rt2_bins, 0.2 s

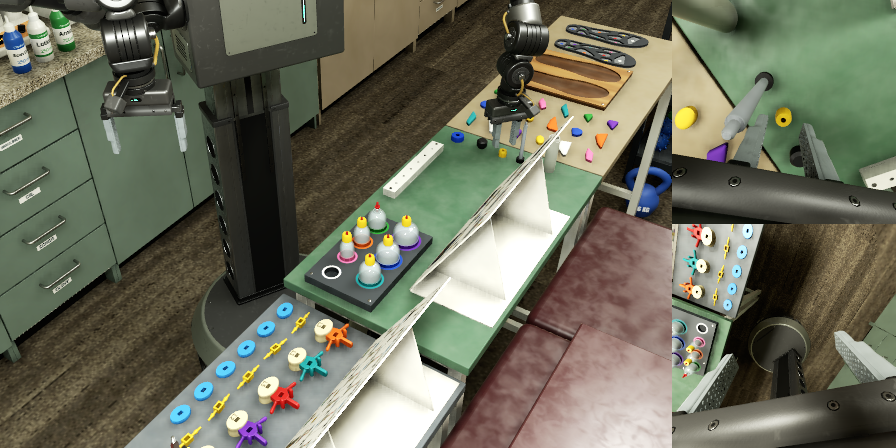R 364 -342 382, 0 0 -100, -42 -91 0, 110. L 269 566 46, 0 0 -100, -21 -98 0, 37. Base. Camera 1532 -535 1125, -69 33 -64, 45 89 -2

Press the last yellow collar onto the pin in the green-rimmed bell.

0 128 128 128 128 128 128 0 128 128 128 128 128 128 170 128 128 128
